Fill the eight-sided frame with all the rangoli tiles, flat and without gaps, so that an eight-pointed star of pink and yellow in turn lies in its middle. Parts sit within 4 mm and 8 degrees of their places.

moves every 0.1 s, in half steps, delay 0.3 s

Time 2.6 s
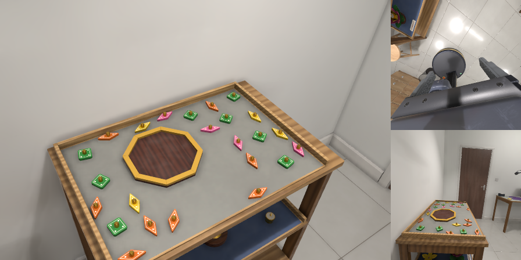C542 R573630291499600500599501484110e514553233

hold
B501498501
B505494505
B511489511
B516483517
B521478522
B526473527
B530469531
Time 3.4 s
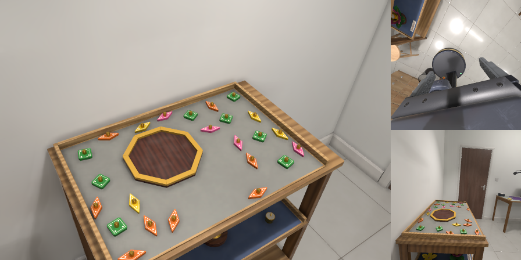C542 R574629295499600501599501486110e516553235

B535464535
R502500501 B539460539
B542457543
B545455546
B547453548
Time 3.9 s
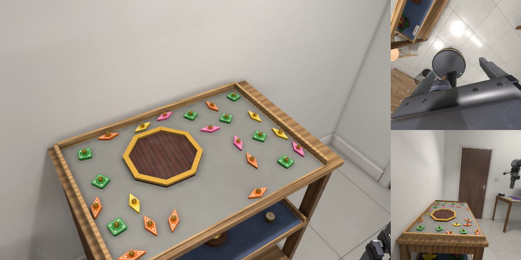C542 R582629316499600500600501498110e530553249

B550450550
B551449551
B552449552
B550450551
B550450551
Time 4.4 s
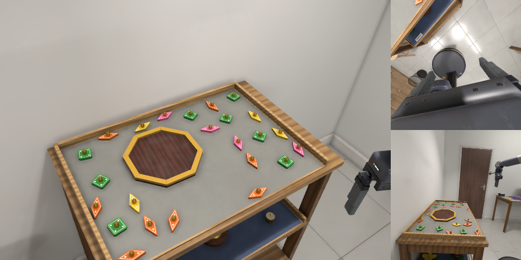C542 R589629352499600500599501516110e549553276

B548452548
B546453547
B544455545
B540459541
B538462538
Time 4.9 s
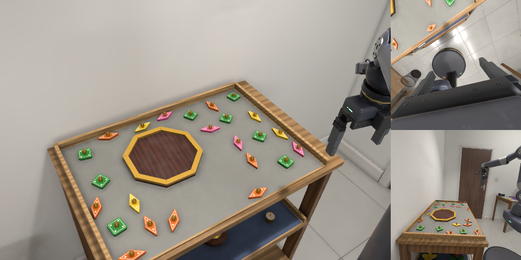C542 R589629394499600500593501536110e567553315

B533466534
B529470530
B524475525
B519480520
B513485514
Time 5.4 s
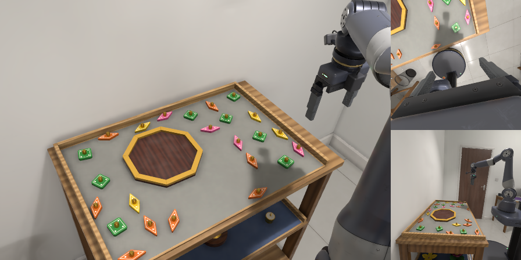C542 R584630422499600500588501548110e573553340

B508491509
hold
hold
hold
hold
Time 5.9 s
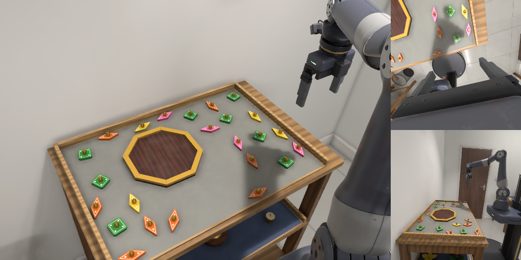C542 R581630431499600500585501552110e575553349

hold
R481506488500498500460
R461516475500498500460
R440526463500498500460
R428534456500496500460
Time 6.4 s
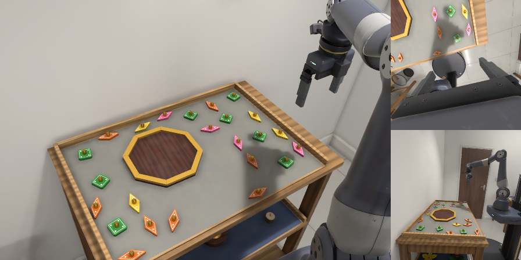C542 R580630430499600500585501553110e574552348

R420540450500496500460
R420540450500496500460
R420540450500496500460
R421542451500496503460
R421542451500496503468
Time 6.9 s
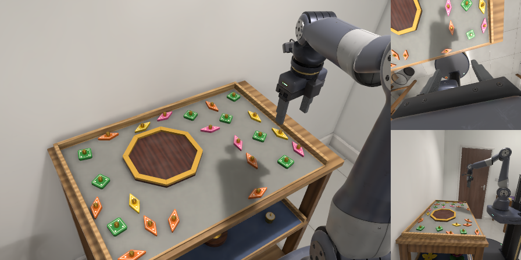C542 R563638419500600500584500555070e572551341

R420542450
R421542451499498502500
R421544451499496502500
R420544453
R418544452500496500500
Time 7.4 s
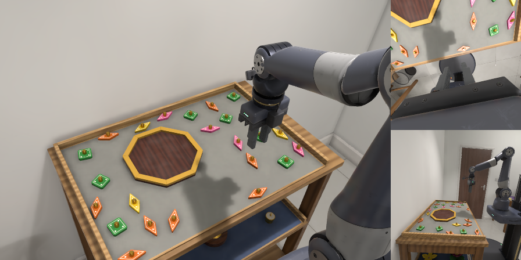C542 R539651405500600500582500558024e569551338

R420546453
R421546451499496502500
R421546451499496502500
R420546453499496502500
R420546453
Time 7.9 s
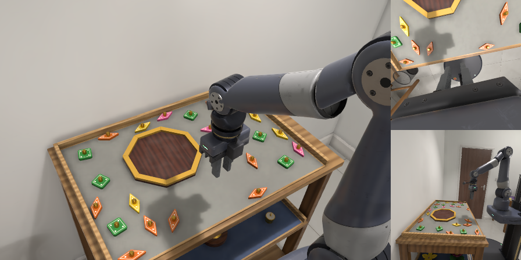C542 R517663392501600500580500560024e561552342

R420546453500496503500
R420548453
R420548453499496502500
R419548455
R422548454499496502500
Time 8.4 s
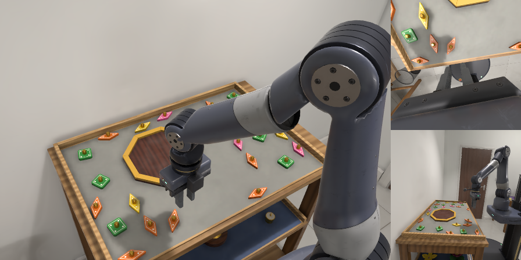C542 R496676378500600500578500563024e545557347

R420550453
R423550453500496500500
R434544461
R454532472500498503500
R475516486
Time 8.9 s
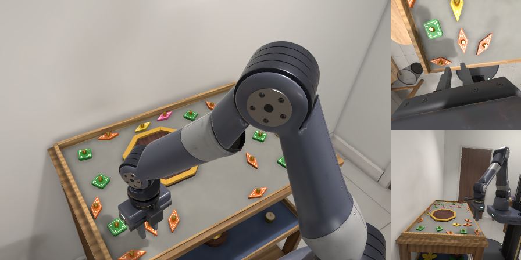C542 R474690365501600500576499565024e525567347

hold
R502500501
hold
R503500500
R507510498498500499500
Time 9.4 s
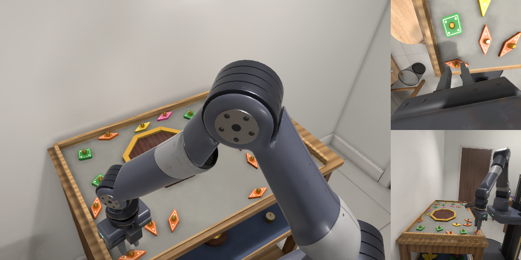C542 R467695362500600500575500566024e519571346

R509524495
R508530496
R504528498
R502518501
R502510501
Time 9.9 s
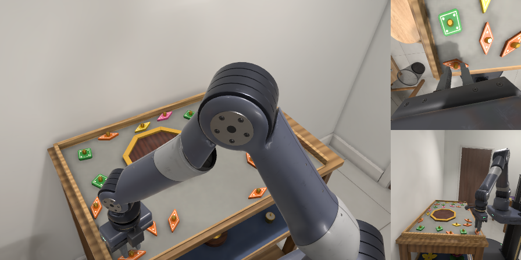C542 R468699361501600499575500566024e516573347

hold
hold
R503498500500498500484
hold
R501498498500500500500
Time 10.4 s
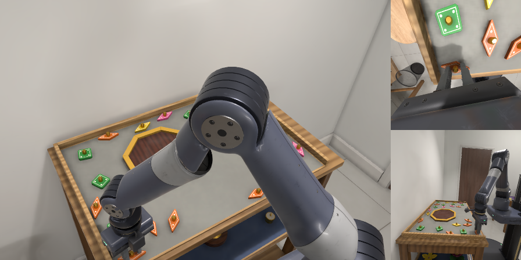C542 R468702361501600499575500566024e515574347

hold
R502494501
R502470501
R504446505500500500490
R510452526500502500500
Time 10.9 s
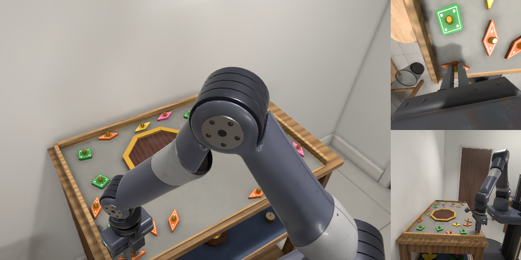C542 R468702361501600499575500566012e515574347

R517472553500506500500
R522484576500508500500
R525488588500508500500
R527490592500508500500
R527494592500508500500
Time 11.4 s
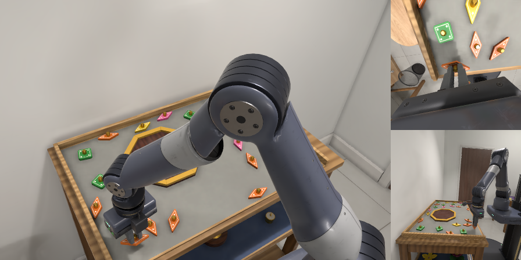C542 R470693369501600499577500564012e521570349

R527496592503506500500
R529498593503506500500
R529500593500508500500
R529502593500508500500
R528504590500508500500
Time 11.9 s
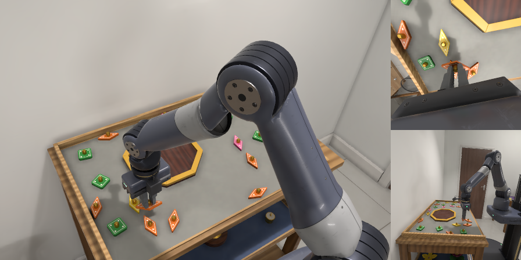C542 R478691396501600499581500559012e526571363

R527506586502508501500
R522510573502506501500
R517510556501506498500
R509506530
hold
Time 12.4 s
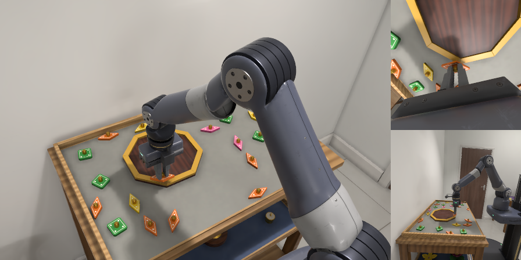C542 R484692418500600499585501553012e528576374

R501498498502500501500
hold
hold
hold
hold
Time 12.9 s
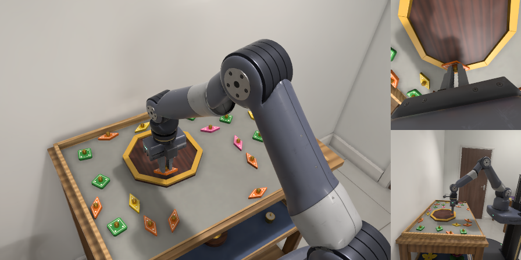C542 R485694424500600499586500551012e528579378

R504498498
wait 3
R501510498
R501520498
R501522498
R502518501
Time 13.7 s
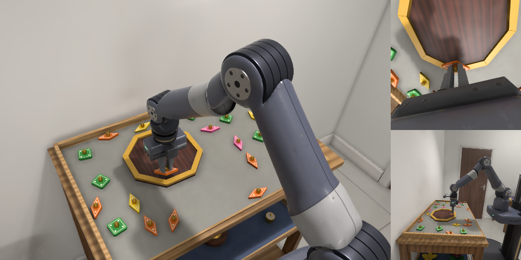C542 R486695424500600499586500551012e528579378

R501514498
R502512497
hold
R501502498
hold
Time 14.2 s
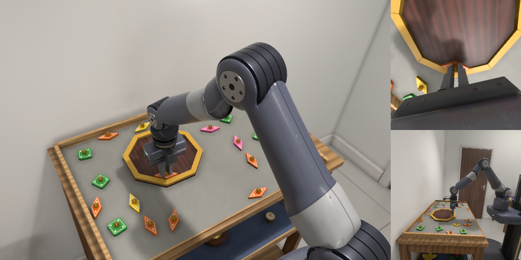C542 R486699423500600499586500551012e527581380

hold
R503498500500502500510
R503498500500502500508
hold
hold
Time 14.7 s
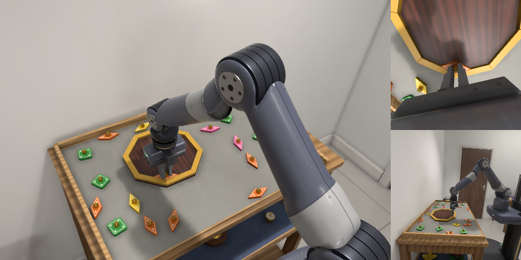C542 R485700423500600499586500551013e526582380

R501494498
R501474498
R502456494500498500505
R498462473
R492480448
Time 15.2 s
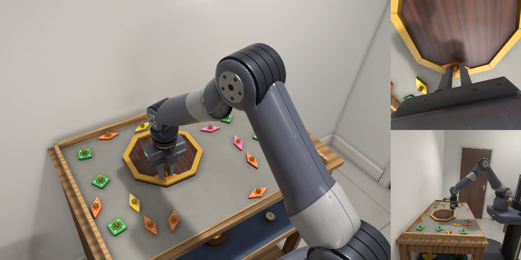C542 R485698423501600499586500550020e527581379

R486490426502498501500
R485494415
R484498409499498502500
R485504412
R484510409500496500500
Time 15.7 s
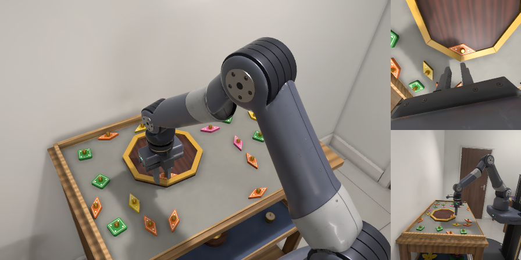C542 R483692409500600500586500552025e527574369

R485512415
R488514427
R492514445497498500500
R496508472
R499502492
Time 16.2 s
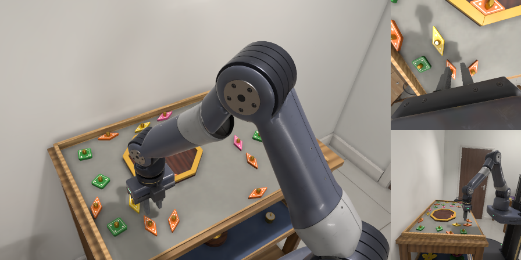C542 R479695388500600500584500554025e525571360

hold
hold
R503516500
R502532501
R502526501
R502512501502500501500
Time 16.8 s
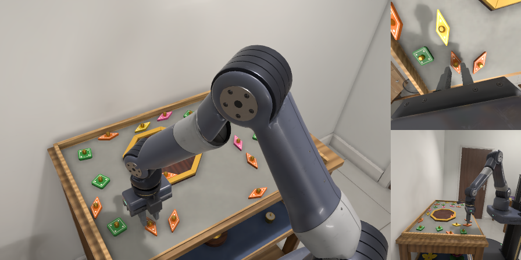C542 R477697382500600499584500554025e523571358

hold
hold
hold
R503498500500500500483
hold
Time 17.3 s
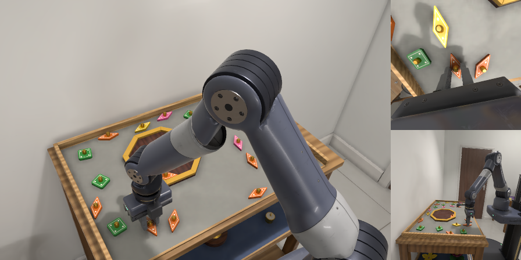C542 R477702382500600500584500554025e520574359

hold
hold
hold
hold
R502484501
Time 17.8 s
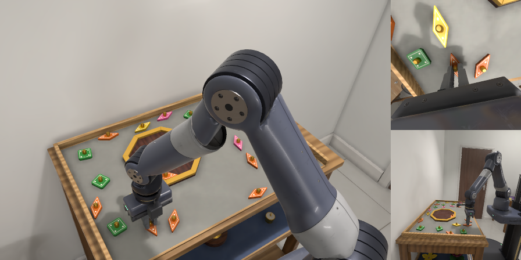C542 R478702382500600500584500554012e520574359

R502456501
R499446514500496500500
R492458542500490500500
R488476571500486500500
R484484589500484500500
R484490596500482500500
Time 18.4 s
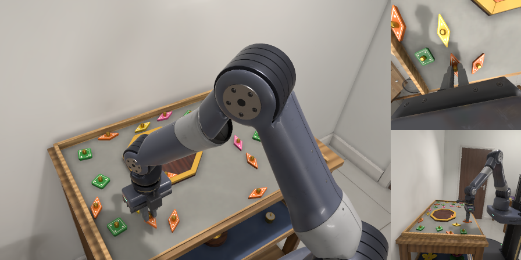C542 R477694385500600500583500556012e524570358

R481494599500480500500
R482500598500482500500
R481504599502482501500
R483508588502482501500
R486512573502484501500
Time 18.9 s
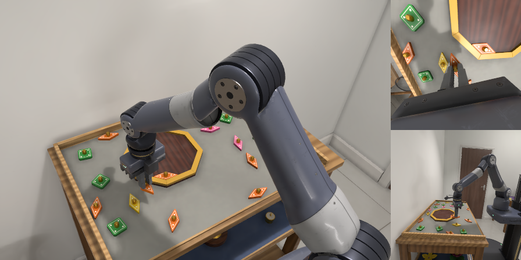C542 R471691412500600499571501570012e522579371

R492512547502488501500
R498504519
hold
hold
hold
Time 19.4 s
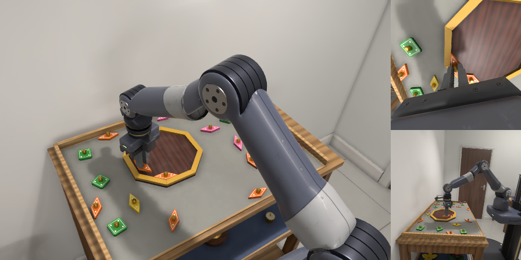C542 R468693428500600499562501579012e520588380

R504512498
R504524498
R504524498
R501516498500500500500
R501514498
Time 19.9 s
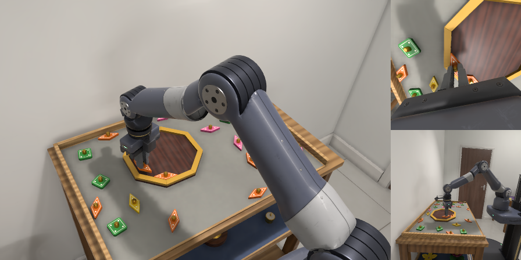C542 R468695428500600499562501578012e519588380

R501512498
hold
R501500498
hold
hold
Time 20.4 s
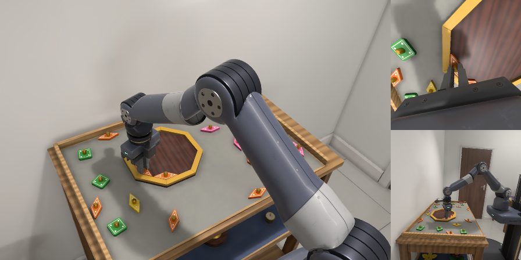C542 R468700428500600499562500578012e518591382

R501500498500500500510
R501500498500500500508
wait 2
R503484500
R503462500
R498456483500500500504
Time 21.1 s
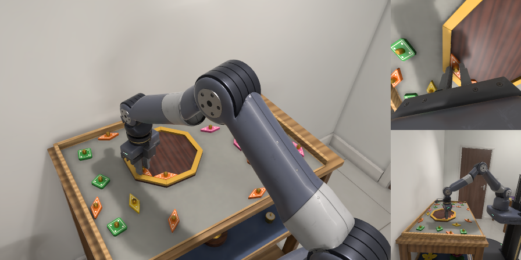C542 R468700428500600499562500578020e518591382

R490470454
R484486427
R479492410
R476498400
R474502396
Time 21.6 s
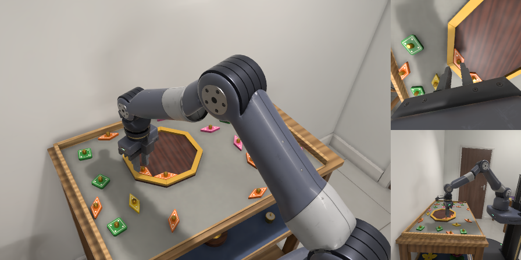C542 R467693424500600499562500578024e519586378

R476506398
R476510398
R478514407
R482514425
R490512451
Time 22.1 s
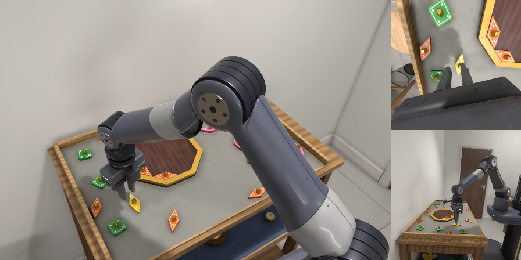C542 R460693398501600500562500578024e515580364

hold
hold
R502498501
hold
R503508500
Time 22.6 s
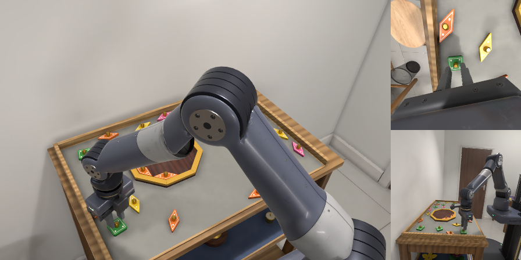C542 R456697381501600500562500578024e512580357

R503524500
R503528500
R500518500
hold
R503500500
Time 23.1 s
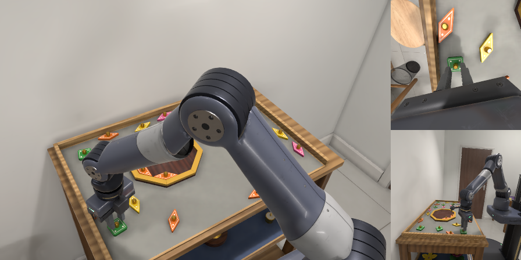C542 R456700381501600499562500578024e510582357

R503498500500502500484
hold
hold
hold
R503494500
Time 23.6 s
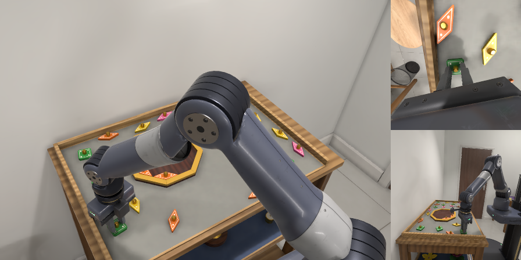C542 R456702381501600499563500578015e510583358

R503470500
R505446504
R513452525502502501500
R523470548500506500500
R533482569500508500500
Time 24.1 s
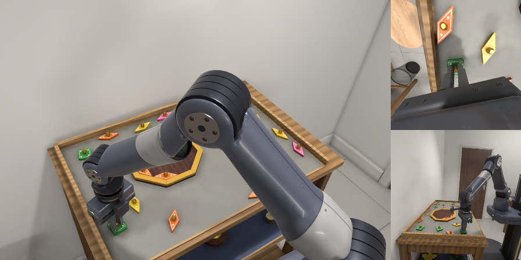C542 R456698381501600499563500578012e512579357

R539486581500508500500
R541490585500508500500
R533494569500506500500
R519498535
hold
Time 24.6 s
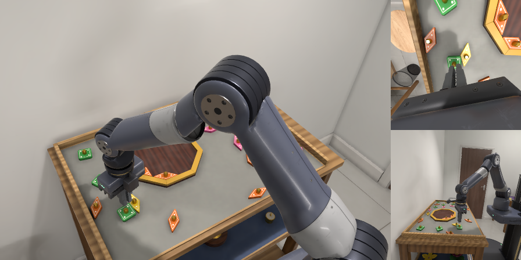C542 R462691395500600499567500575006e517578363

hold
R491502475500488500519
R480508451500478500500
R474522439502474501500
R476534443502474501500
